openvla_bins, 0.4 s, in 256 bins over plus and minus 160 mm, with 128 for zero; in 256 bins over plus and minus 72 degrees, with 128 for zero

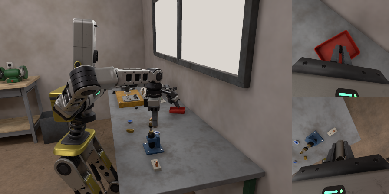R 41 110 885, 5 95 30, -11 30 -95, 24. L 275 79 1726, 51 68 53, 57 19 -80, 10. Base. Camera 662, -5 -95 -30

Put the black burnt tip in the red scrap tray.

128 128 128 128 128 128 0 128 145 133 128 129 128 51 128 128 128
